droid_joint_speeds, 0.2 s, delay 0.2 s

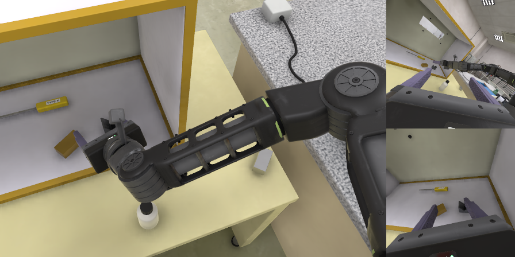R joints -118 -74 -125 114 16 -64 100, 646 -300 120, 79 -27 -56, -32 -95 0, 77. L joints 40 35 7 133 73 66 31, 417 87 265, 36 -93 -7, -83 -36 42, 110. Torso joints 522. Camera 284 -86 771, 25 -45 -86, -82 -57 7

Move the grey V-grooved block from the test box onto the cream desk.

[0.01, -0.13, -0.04, -0.12, -0.07, -0.14, 0.10, 0.30, 0.00, 0.00, 0.00, 0.00, 0.00, 0.00, 0.00, 0.00, 0.001]
